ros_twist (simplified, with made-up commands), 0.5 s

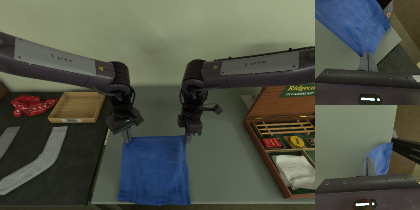R 448 -118 175, -22 0 -98, -97 -9 22, 2. L 449 119 177, -20 0 -98, -63 76 13, 3. Base. Head 0 46. Camera 138 0 690, 69 0 -72, 0 -100 0

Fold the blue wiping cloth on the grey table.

right_twist: {linear: {x: 0.143, y: -0.002, z: -0.103}, angular: {x: 0.00, y: -0.31, z: -0.01}}
right_gripper: {position: 0.000}
left_twist: {linear: {x: 0.140, y: 0.000, z: -0.104}, angular: {x: 0.03, y: -0.31, z: 0.24}}
left_gripper: {position: 0.006}
cmd_vel: {linear: {x: 0.000, y: 0.000}, angular: {z: 0.000}}
head: {pan: 0.00, tilt: 0.00}
